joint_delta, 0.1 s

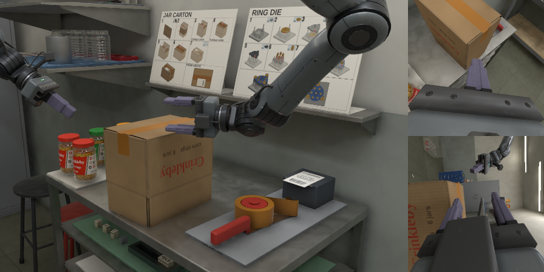R joints 45 49 -95 85 9 51 -47, 431 -86 313, 5 100 -1, -10 1 99, 61. L joints 56 64 -87 98 -33 25 -142, 448 208 302, 10 -78 -62, -99 -12 0, 0. Torso joints 728. Base. Camera -521 -379 525, 94 20 -26, 21 -98 1

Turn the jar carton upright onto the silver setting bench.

R500499500499500500500500 L501500500499499501500500 B521528450
